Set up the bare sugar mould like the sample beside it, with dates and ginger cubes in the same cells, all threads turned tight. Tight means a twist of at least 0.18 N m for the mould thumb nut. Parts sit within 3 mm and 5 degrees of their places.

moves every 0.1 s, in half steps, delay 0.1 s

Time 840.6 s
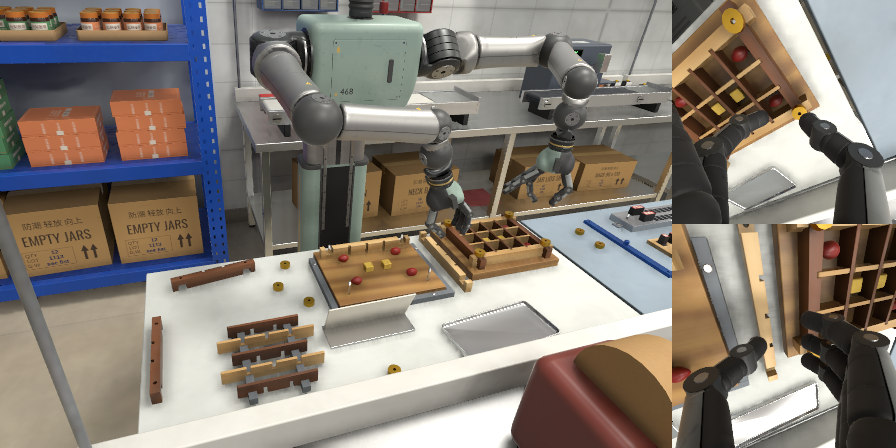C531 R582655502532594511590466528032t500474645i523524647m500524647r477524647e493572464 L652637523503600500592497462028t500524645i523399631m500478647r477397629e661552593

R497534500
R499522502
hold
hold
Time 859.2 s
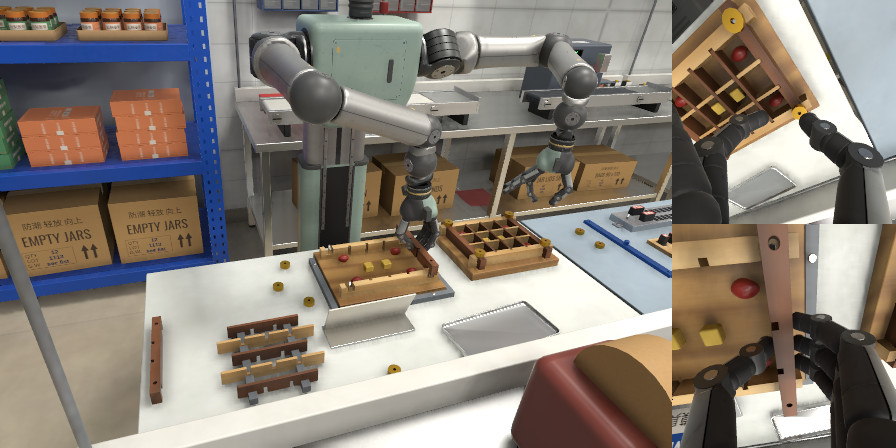C531 R560661495509599504595490530012t500484644i523514646m500514646r477514647e493560462 L652637523503600500592497462028t500524645i523399631m500478647r477397629e661552593

R499508502
R499508502
R496510502
R496508502
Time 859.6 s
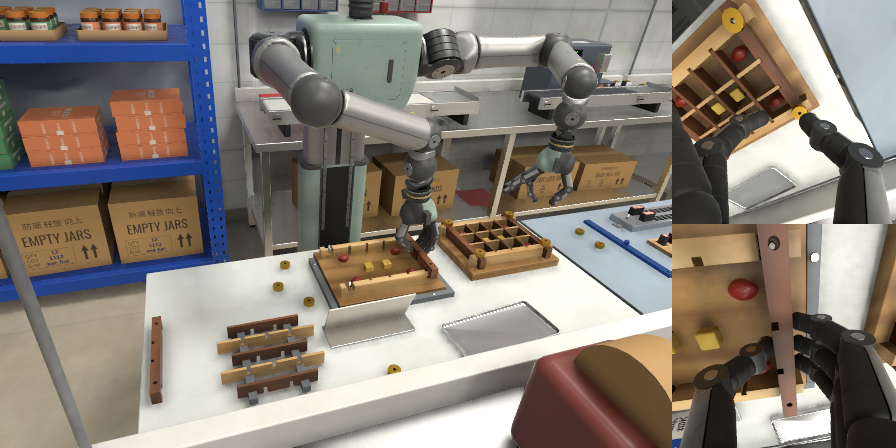C531 R560664495509600504595490530012t500484644i523514646m500514646r477514647e493561463 L652637523503600500592497462028t500524645i523399631m500478647r477397629e661552593

R496506502
R498504503
R498502503
R499500502
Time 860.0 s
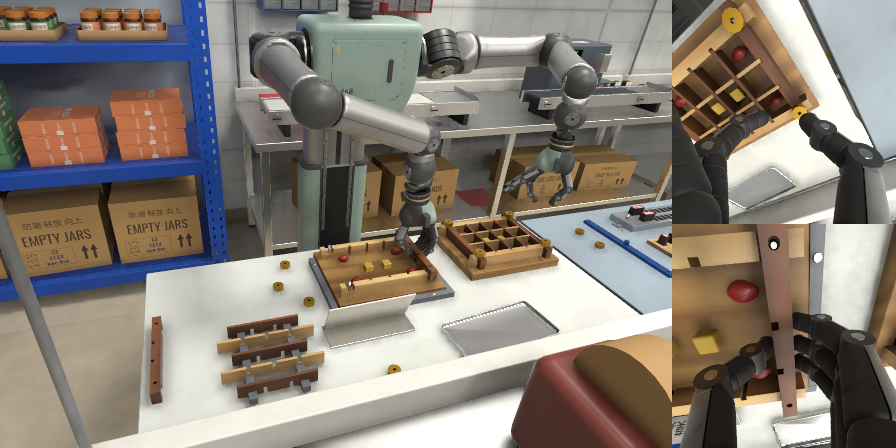C531 R560665495509600504595490530012t500484644i523514646m500514646r477514647e493563463 L652637523503600500592497462028t500524645i523399631m500478647r477397629e661552593

R498500499
R497504500
R497508500
R499508502
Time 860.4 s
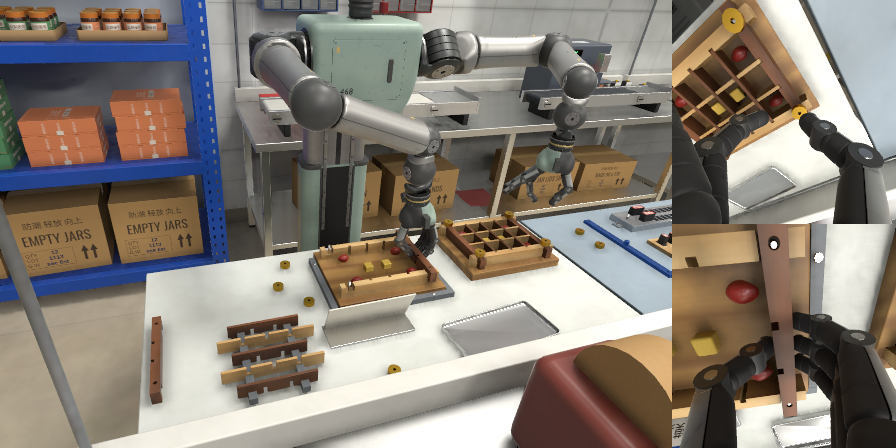C531 R560666495509600504595490530012t500484644i523514646m500514646r477514647e493563463 L652637523503600500592497462028t500524645i523399631m500478647r477397629e661552593

R499508502
R496508502
R496506502
hold
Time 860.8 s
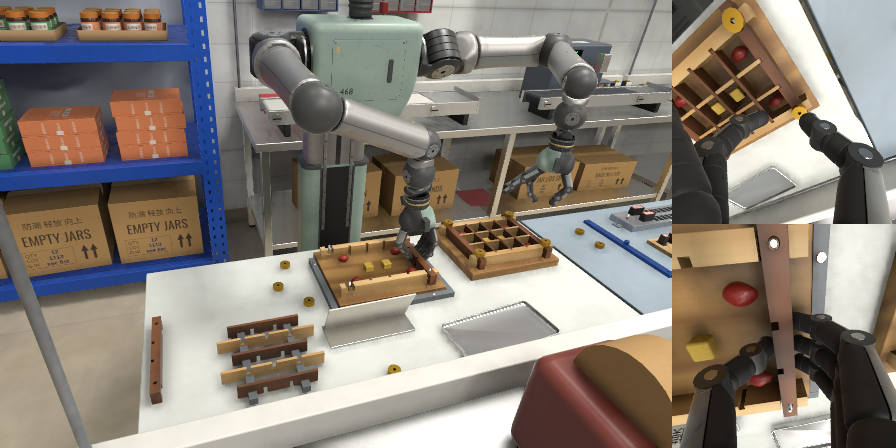C531 R560669495509600504595490530012t500484644i523514646m500514647r477514647e493565463 L652637523503600500592497462028t500524645i523399631m500478647r477397629e661552593

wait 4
R496498502
hold
Rm500488495
hold
hold
Rt500510496i500494498m500494498r500494498
Rt500501500i500499500m500500501r500500501
Rt500499500i500501500m500501500r500501500
hold
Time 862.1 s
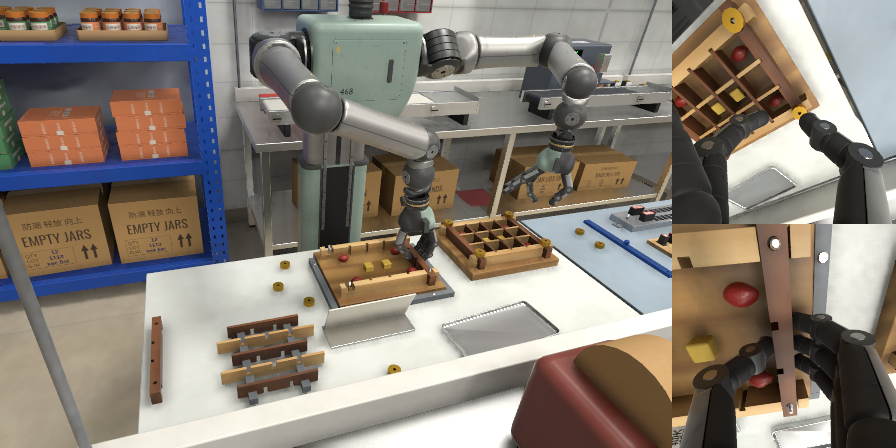C531 R560669495509599504595490530014t500483645i523514647m500515647r477515647e493565463 L652637523503600500592497462028t500524645i523399631m500478647r477397629e661552593

Rt500500499i500501499m500501499r500501499
Rt500499500i500501500
Rt500496500i500505500m500505500r500505500
Rt500494500i500505500m500505500r500505500
Rt500496500
Rt500499500
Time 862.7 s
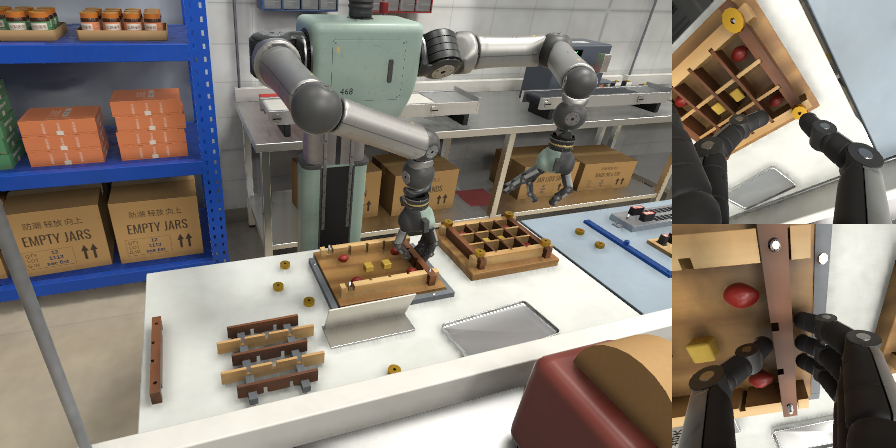C531 R560669495509599504595490530023t500479645i523519647m500519647r477519647e493565463 L652637523503600500592497462028t500524645i523399631m500478647r477397629e661552593

R496488502
R496468502
R491450496
R481440489
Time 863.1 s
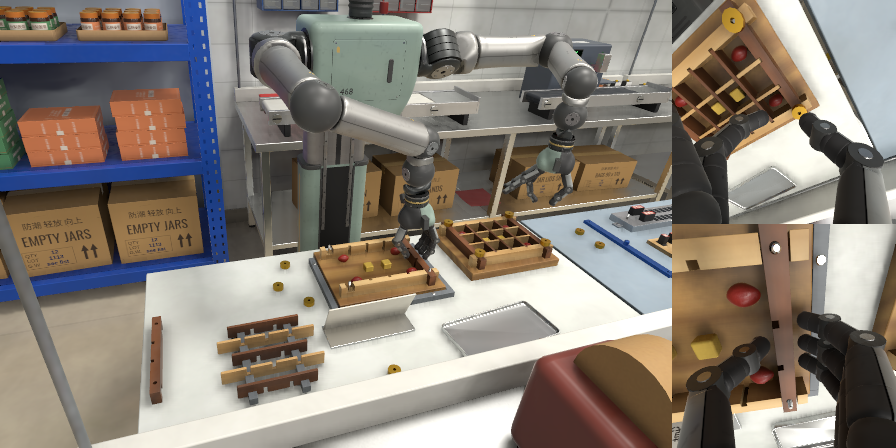C531 R559666495509599504595490530026t500477645i523521646m500521647r477521647e493563463 L652637523503600500592497462028t500524645i523399631m500478647r477397629e661552593

R458444477t500497500i500503500m500503500r500503500e456456485 Le501500496
R432458461e428458480
R412472448
R400484440
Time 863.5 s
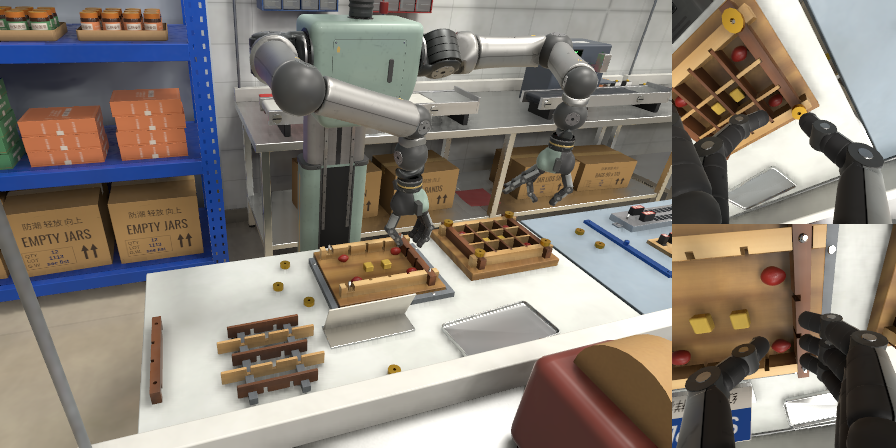C531 R551654489509599504595490530029t500476645i523523647m500523647r477523647e482554459 L652638523503600500592497462028t500524645i523399631m500478647r477397629e661553593

R395492436499500502500
R397498438
R397498438e393486508
R397500438
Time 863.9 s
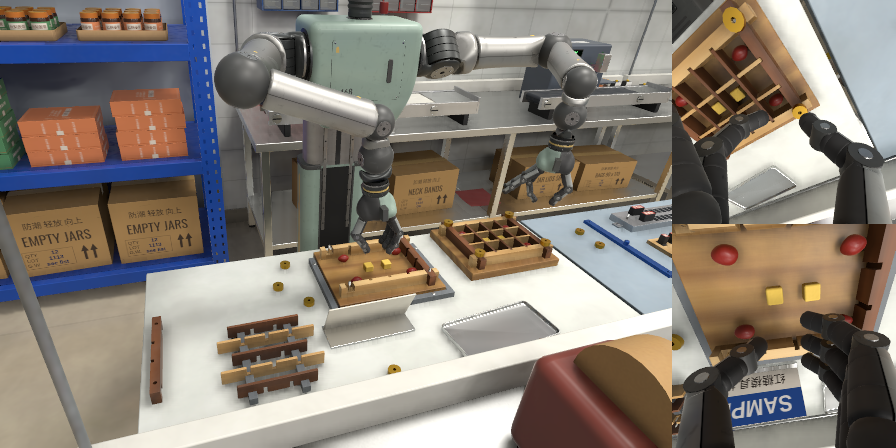C531 R529652476509600503595490530031t500475645i523524647m500524647r477524647e456552458 L651637522503600500592497462028t500524645i523399631m500478647r477397629e661553593

R397498438
R394500438
R394500435e411496534
R397498438e420490536
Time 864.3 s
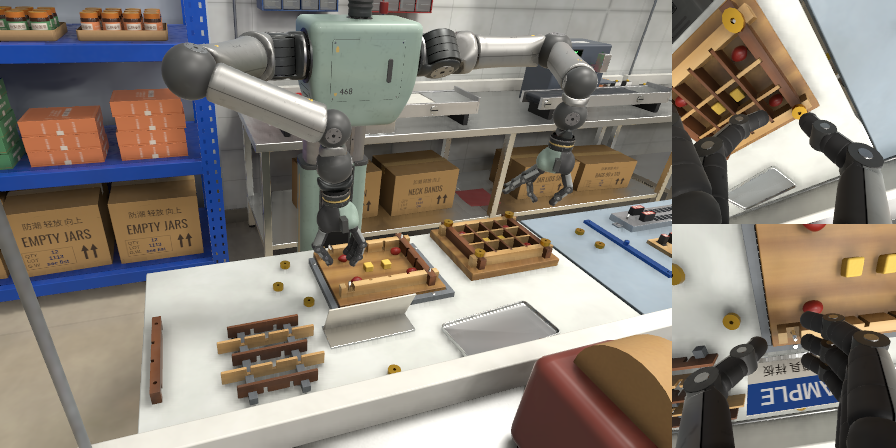C531 R506653462509600503595490530031t500475645i523524647m500524647r477524647e432550463 L652637523503600500592497462028t500524645i523399631m500478647r477397629e661553593

R397498438499500502500
R395498436
R395500436
R397498438
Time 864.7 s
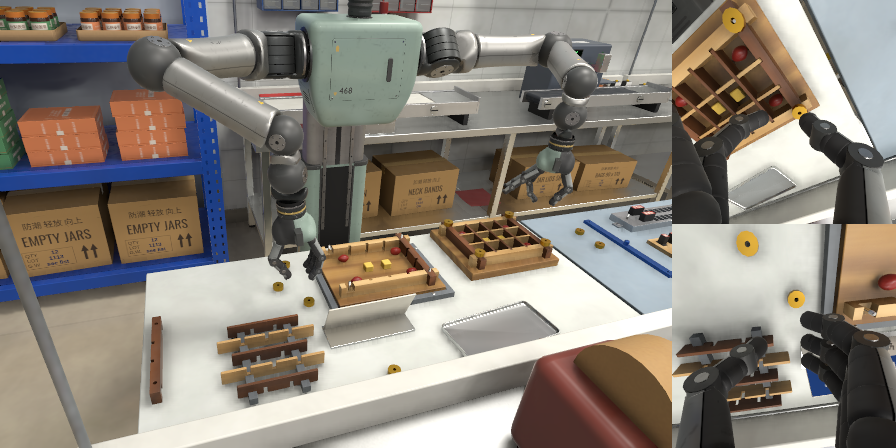C531 R483653448509600503595491530031t500475645i523524647m500524647r477524647e415550472 L651637523503600500592497462028t500524645i523399631m500478647r477397629e661552593

R396500439
R397498438e475496521
R400498437
R398498436
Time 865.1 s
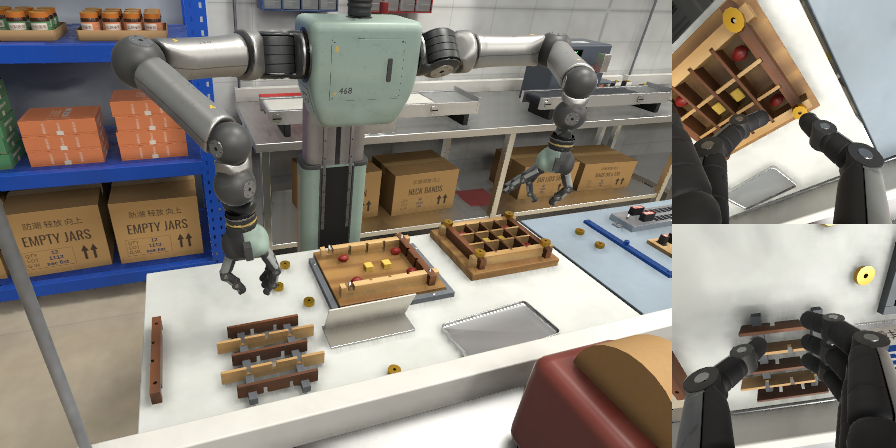C531 R460653435509600504595491530031t500475645i523524647m500524647r477524647e406550479 L651637523503600500592497462028t500524645i523399631m500478647r477397629e661552593

R397500438499500502500
R397500438
R402506441
R408512446
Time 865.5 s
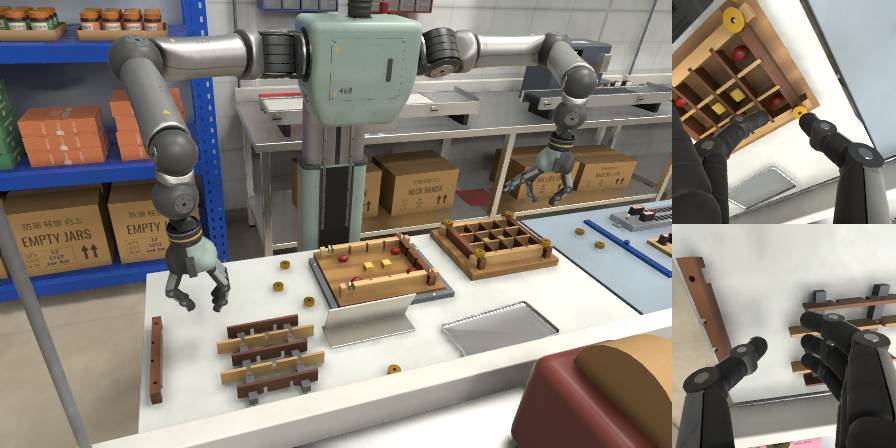C531 R437653420509600503595491530031t500475645i523524647m500524647r477524647e404551480 L651637522503600500592497462028t500524645i523399631m500478647r477397629e661552593

R422522454
R441532465
R462536477
R483532490e518530489
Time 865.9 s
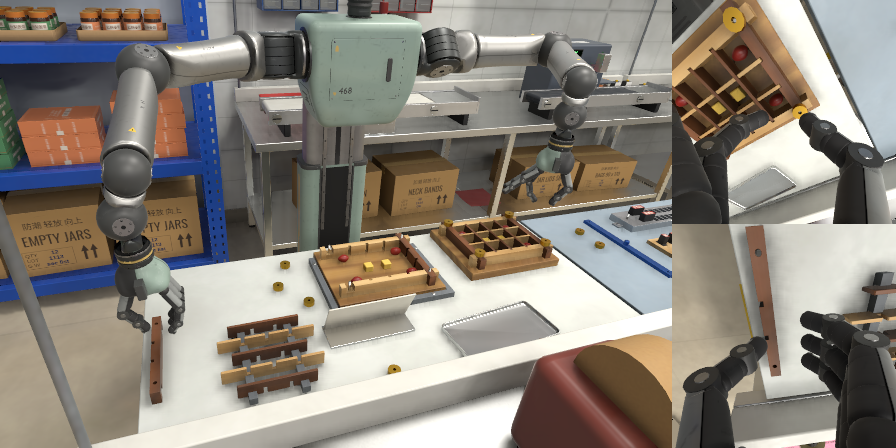C531 R420658410509600504595491530031t500475645i523524647m500524647r477524647e409554476 L651637522503600500592497462028t500524645i523399631m500478647r477397629e661552593

R496522499e508524496
Re502510497
R500498503499500502500
hold
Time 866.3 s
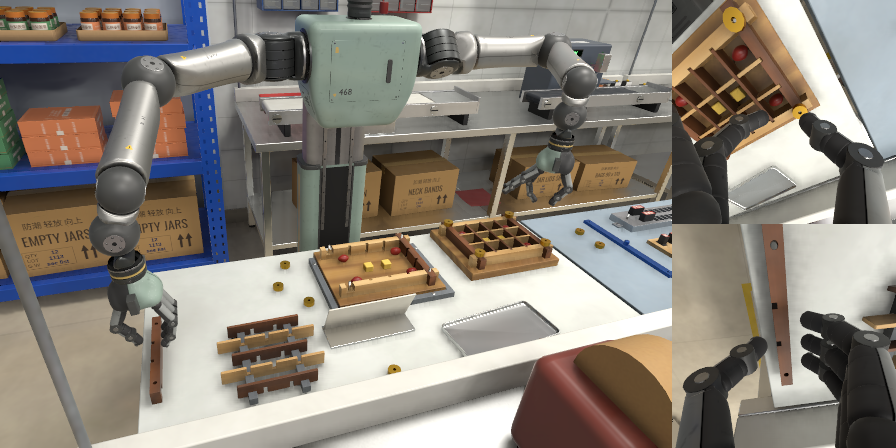C531 R418663409508600503595491530031t500475645i523524647m500524647r477524647e411559474 L651637522503600500592497462028t500524645i523399631m500478647r477397629e661553593

hold
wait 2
R502498501
hold
hold
